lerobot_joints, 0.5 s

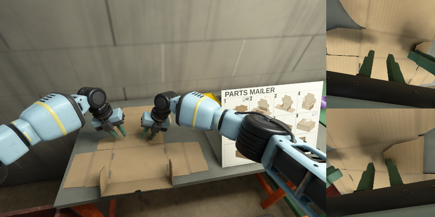R joints 95 12 -81 56 89 -67 42, 617 -20 30, 2 40 -92, -6 -91 -40, 27. L joints 100 18 -83 57 90 -76 34, 624 95 59, -1 -27 -96, -6 -96 27, 28. Torso joints 431. Base. Head -10 40. Camera 183 -15 551, 76 -13 -64, -17 -98 0
{"right_j1.pos": 95.1, "right_j2.pos": 11.8, "right_j3.pos": -81.0, "right_j4.pos": 55.6, "right_j5.pos": 89.5, "right_j6.pos": -67.0, "right_j7.pos": 42.4, "right_grip.pos": 25, "left_j1.pos": 99.8, "left_j2.pos": 17.5, "left_j3.pos": -82.6, "left_j4.pos": 57.5, "left_j5.pos": 90.0, "left_j6.pos": -76.2, "left_j7.pos": 34.0, "left_grip.pos": 25, "t1.pos": 431.5, "forward.pos": 0.0, "left.pos": 0.0, "turn_left.pos": 0.0, "pan.pos": -10.0, "tilt.pos": 40.0}

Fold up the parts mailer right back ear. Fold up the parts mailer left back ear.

{"right_j1.pos": 94.5, "right_j2.pos": 11.5, "right_j3.pos": -81.1, "right_j4.pos": 54.6, "right_j5.pos": 89.5, "right_j6.pos": -66.7, "right_j7.pos": 41.9, "right_grip.pos": 26, "left_j1.pos": 95.0, "left_j2.pos": 16.9, "left_j3.pos": -80.5, "left_j4.pos": 52.8, "left_j5.pos": 94.9, "left_j6.pos": -70.2, "left_j7.pos": 26.7, "left_grip.pos": 25, "t1.pos": 431.7, "forward.pos": 0.0, "left.pos": 0.0, "turn_left.pos": 0.0, "pan.pos": -9.9, "tilt.pos": 40.0}
